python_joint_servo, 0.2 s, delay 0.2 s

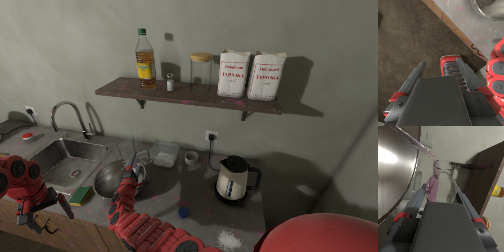R joints -15 21 -2 -1 -117 -20 31, 856 -162 208, 85 -53 4, 5 15 99, 69. L joints 53 31 -35 5 4 -37 18, 655 170 257, 0 0 -100, 0 -100 0, 80. Torso joints 866. Camera 162 -46 843, 71 -44 -55, -52 -85 0
right.servo_j([-0.258, 0.367, -0.039, -0.022, -2.044, -0.348, 0.540])
right.gripper.move(0.069)
left.servo_j([0.919, 0.545, -0.606, 0.084, 0.064, -0.642, 0.316])
left.gripper.move(0.080)
torso.move(0.866)

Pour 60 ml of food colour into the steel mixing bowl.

right.servo_j([-0.238, 0.359, -0.051, -0.009, -2.044, -0.347, 0.504])
right.gripper.move(0.059)
left.servo_j([0.919, 0.545, -0.606, 0.086, 0.065, -0.645, 0.316])
torso.move(0.864)
